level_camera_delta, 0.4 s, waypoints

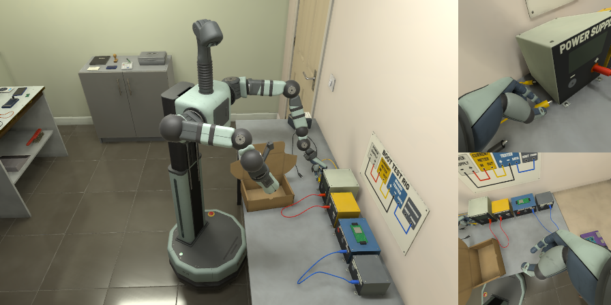R 134 766 839, -2 67 74, 65 57 -49, 13, tips 12 22 104, 12 59 105, 5 36 62, -8 34 56. L 469 1118 1246, -6 87 -50, -100 -3 7, 3, tips 12 -28 105, 13 -48 106, 5 -38 54, -8 -35 48. Base. Camera 1150, 0 60 80, 100 1 0

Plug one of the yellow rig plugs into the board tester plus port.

R499499500500501500499t500500500i500500500m500500500r500500500 L508406504494497523497t502494499i501505498m500501503r500499501 B500500500
